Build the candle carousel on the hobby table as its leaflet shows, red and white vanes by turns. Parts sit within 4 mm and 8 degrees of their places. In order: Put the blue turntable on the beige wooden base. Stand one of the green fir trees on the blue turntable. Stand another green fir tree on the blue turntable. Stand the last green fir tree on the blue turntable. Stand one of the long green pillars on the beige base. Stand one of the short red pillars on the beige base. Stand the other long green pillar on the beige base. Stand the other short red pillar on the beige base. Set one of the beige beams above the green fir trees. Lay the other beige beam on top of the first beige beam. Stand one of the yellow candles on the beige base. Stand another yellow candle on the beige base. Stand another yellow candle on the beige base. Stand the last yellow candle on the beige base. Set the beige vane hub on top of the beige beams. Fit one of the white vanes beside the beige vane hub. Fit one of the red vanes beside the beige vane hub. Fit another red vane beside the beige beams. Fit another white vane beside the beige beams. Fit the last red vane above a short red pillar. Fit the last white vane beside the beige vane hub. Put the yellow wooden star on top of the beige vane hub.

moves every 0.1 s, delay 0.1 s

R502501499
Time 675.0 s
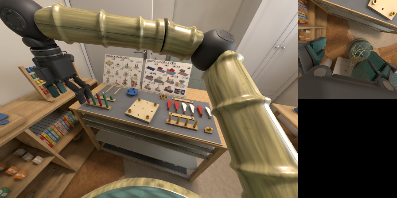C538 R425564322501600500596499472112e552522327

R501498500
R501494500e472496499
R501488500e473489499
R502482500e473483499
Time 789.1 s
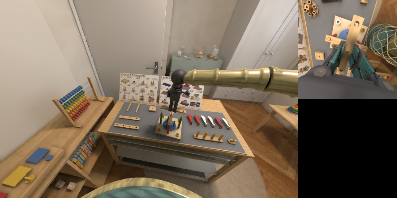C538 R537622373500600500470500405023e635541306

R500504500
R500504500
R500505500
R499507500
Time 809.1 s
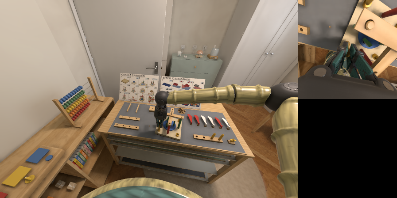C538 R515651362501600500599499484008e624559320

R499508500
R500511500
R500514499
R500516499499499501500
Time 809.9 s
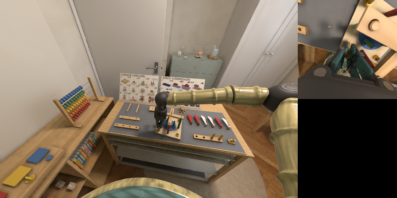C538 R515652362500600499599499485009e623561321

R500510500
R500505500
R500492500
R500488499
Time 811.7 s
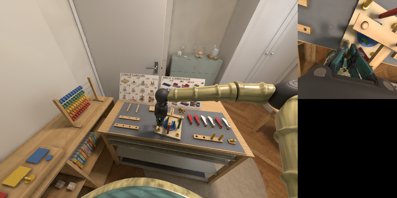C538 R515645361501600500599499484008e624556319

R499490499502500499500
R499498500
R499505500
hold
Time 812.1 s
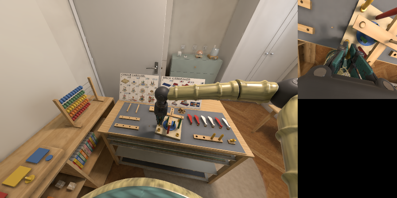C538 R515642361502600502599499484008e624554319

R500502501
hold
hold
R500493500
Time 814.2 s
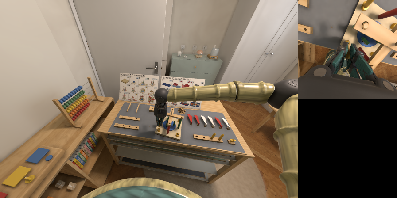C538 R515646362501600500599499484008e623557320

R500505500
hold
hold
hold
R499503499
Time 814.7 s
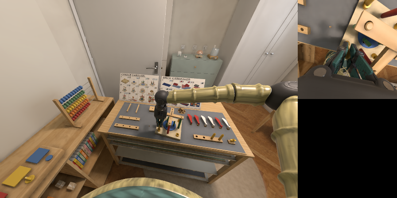C538 R515649362501600499599499484008e623558320

R499506499
R499508500e499508502
R500508500
R500509500
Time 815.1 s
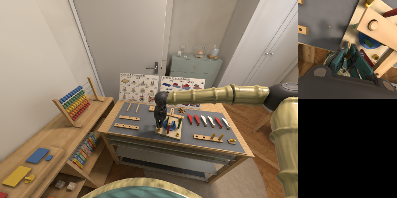C538 R515652361501600499599499484008e623560321

R500508500501501500500
R500507500
R500507500500500500500
R500507500
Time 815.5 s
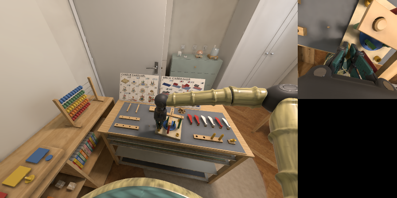C538 R515655362501600500599499483008e623562321

R500507500
hold
hold
R500503500500500500514
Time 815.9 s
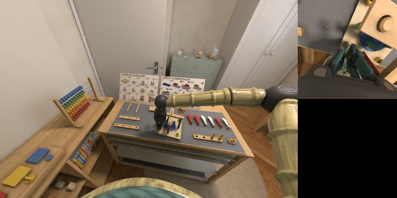C538 R515656362501600500599499484008e623563322

hold
hold
hold
R500494499
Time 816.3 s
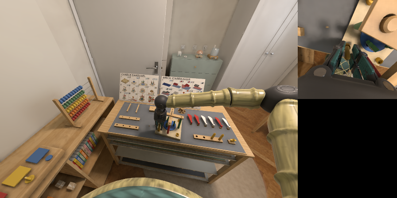C538 R515657362501600500599499484023e623563322

R500485500
R500471500
R500458499
R504452497e507477489
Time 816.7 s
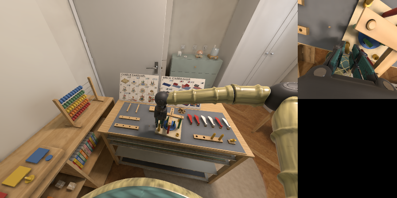C538 R515648361501600500599499484023e623559320

R510455493
R520465488500500500517
R530477482
R538490478
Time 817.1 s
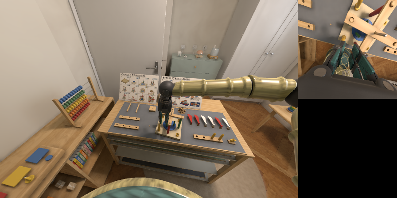C538 R522631358501600501599499484029e629549314

R545500478
R549506481499500500500e541510462
R551508485
R552508489
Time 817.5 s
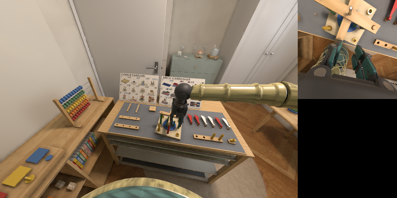C538 R541631349500600500599500484040e645550298

R552508492
R552507494
R553508497e528514459
R553507499500500500500e525516460
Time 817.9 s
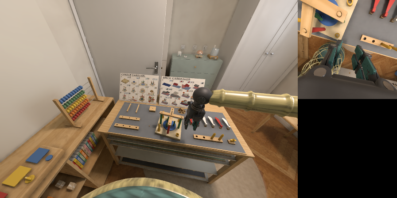C538 R564634346500600500599500484040e660554280

R553508499
R552508500
R552509500
R550509500
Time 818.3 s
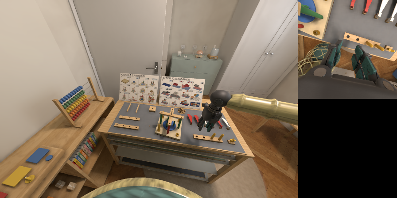C538 R588638346500600500599500484040e670560263

R546511500
R539513500e509513477
R530515500
R519514500
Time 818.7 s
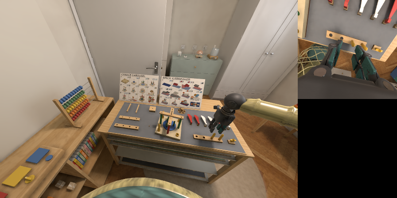C538 R607644346500600500599500484040e675565250

R508512500
R502508500
R500504500
R500500500
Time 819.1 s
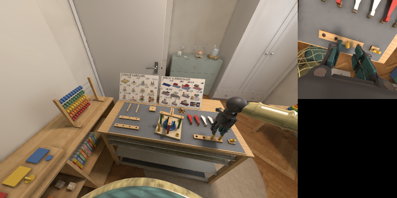C538 R610648346500600500599500484040e676568247

hold
hold
hold
R499507501500500500487
R499515502
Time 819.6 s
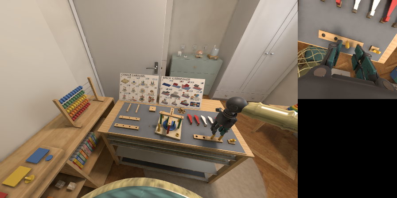C538 R611648346500600500599500484040e676568247

R499519502
R499519501
R500518500
R500514500
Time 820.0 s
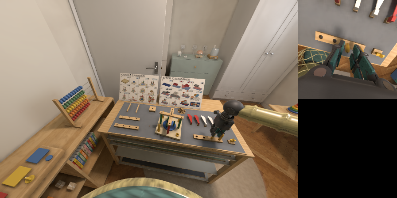C538 R610656346500600500599500484027e676570249

R499510500
R499506500
hold
hold
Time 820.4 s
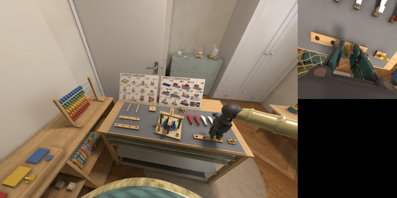C538 R610661346500600500599500484027e676571250

R499499500501500500481
hold
hold
hold
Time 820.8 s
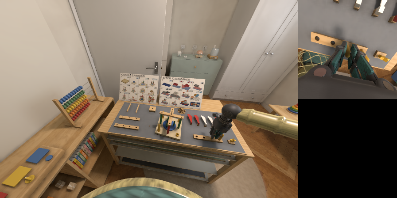C538 R610661347500600501599500484009e676571250

R500499500
R500493500
R499485501
R496477506e499495502
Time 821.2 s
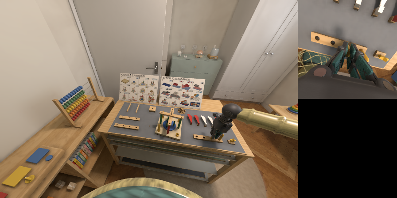C538 R611660346500600501599500484009e676571249

R493473514
R487478527
R480483539
R471488542499500500500
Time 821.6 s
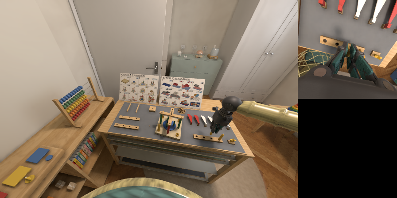C538 R608650353500600501599500484009e674567255

R463490539
R457491532e476494547
R453491527e476496543
R451491524e474493541
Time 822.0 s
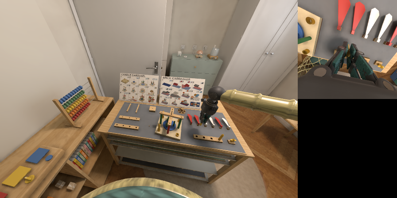C538 R593645369500600499599500484009e664563276

R450491522e472493540
R452493520e472494537
R456497518500500500500e473497534
R465503515e477501528
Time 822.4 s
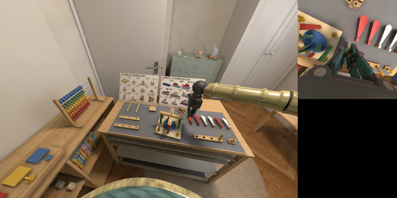C538 R571642379500600499599500484009e653560293

R474508511
R485511506
R494511502
R498507500
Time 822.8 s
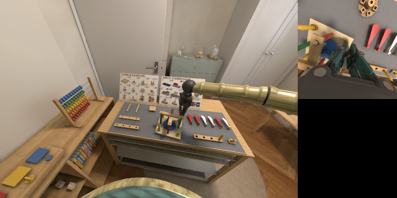C538 R560644384500600499599499484009e645561303

hold
hold
hold
R500503499501500500500
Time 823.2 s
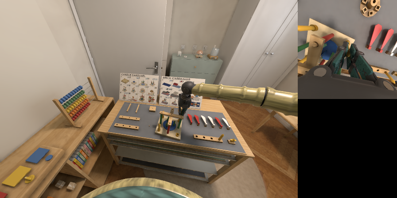C538 R559646384500600500599500484009e644562303

R500507499502500500500
R500510500
R500511501501500500500
R499510500
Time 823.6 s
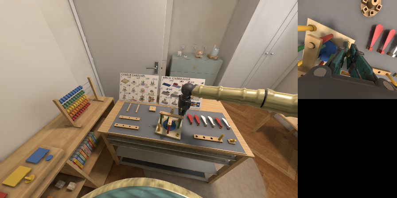C538 R559650384500600501599500484009e645563303

R499508499
R500507500
R500507500
R500507500
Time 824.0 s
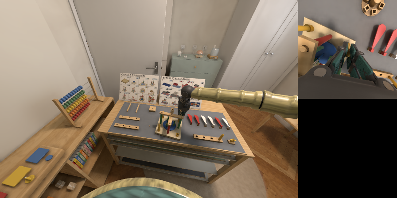C538 R559653384500600502599500484009e645565303

R500506500
hold
hold
R500503500500500500513
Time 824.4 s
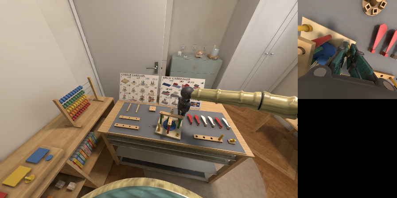C538 R559655384500600502599500484009e645565304

hold
R500502500
hold
R499494500
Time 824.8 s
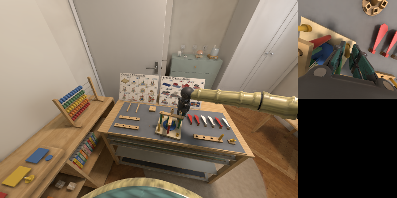C538 R559655384500600502599500484022e645566303

R499486500
R501475500
R503465499e503487494
R509464498
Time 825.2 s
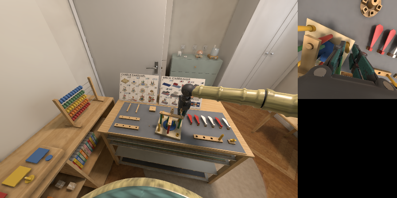C538 R559650384500600502599500484022e645563302

R520472498
R533484496
R544493493
R549499487499500500518
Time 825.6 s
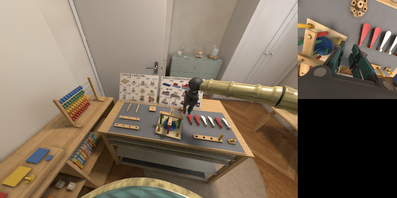C538 R570638383500600502599500484022e650559296

R547502481
R544503475e526506461
R542503471e526508458
R540503468e524507457
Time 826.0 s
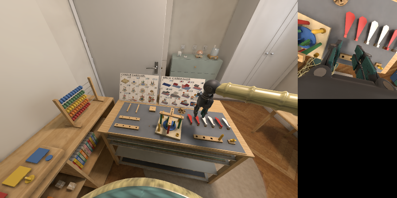C538 R591638374500600501599501484040e661560280

R539503466e522506456
R537503465e520506455
R536504464499500499500e518507455
R535506465e516511456
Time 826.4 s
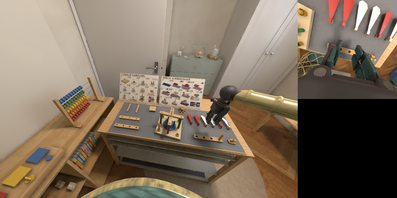C538 R608640359500600501599500484040e671563260

R532508469499500500500e513510459
R526510474e510509465
R520512480
R512513487
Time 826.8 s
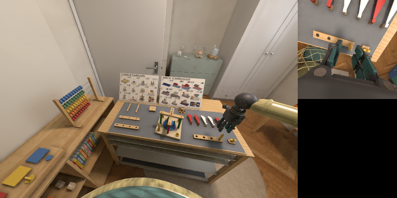C538 R621644346500600501599501484040e677567242

R505512494
R501508499
hold
R499500500
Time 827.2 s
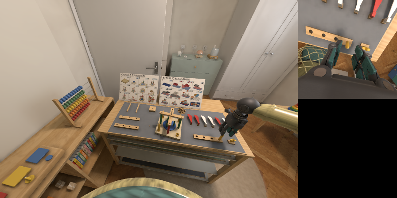C538 R623648344500600500599500484040e679569238

hold
hold
R500507501500500500486
R499515501
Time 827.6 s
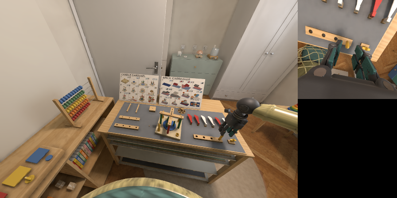C538 R623648344500600500599500484040e679569238

R499519501499500500500
R500519501
R500518500
R499515499
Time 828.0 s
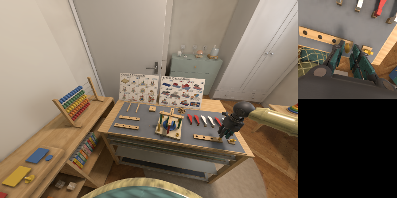C538 R623657344500600499599500484026e678571240

R499509500
R499505500
R500502500
hold
